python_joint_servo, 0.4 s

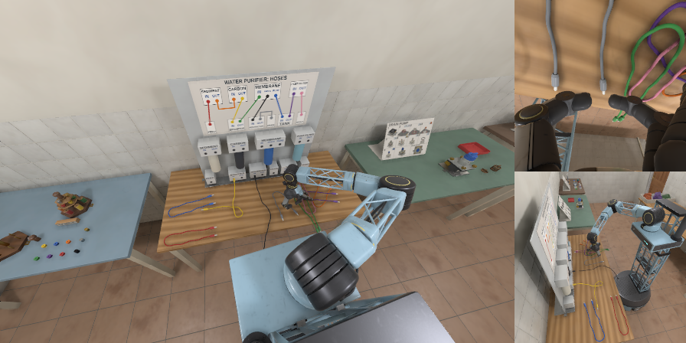R joints 74 98 65 116 -103 85 126, 488 -206 871, -24 -11 -96, 17 -98 6, 24, tips 0 -25 158, 30 125 157, 0 22 160, -30 123 158. Torso joints 745. Base. Head -16 50. Camera 14 182 1892, 62 -18 -77, -28 -96 0
arm.servo_j([1.298, 1.704, 1.126, 2.029, -1.798, 1.488, 2.199])
arm.gripper.move(0.024)
arm.move_thumb(0.000, -0.025, 0.158)
arm.move_index(0.030, 0.125, 0.157)
arm.move_middle(0.000, 0.022, 0.160)
arm.move_ring(-0.030, 0.123, 0.158)
torso.move(0.745)
base.move(0.000, 0.000, 0.000)
head.move(-0.279, 0.873)

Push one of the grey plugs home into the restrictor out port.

arm.servo_j([1.352, 1.684, 1.051, 2.068, -1.863, 1.453, 2.081])
arm.move_index(0.030, 0.125, 0.156)
arm.move_ring(-0.030, 0.125, 0.157)
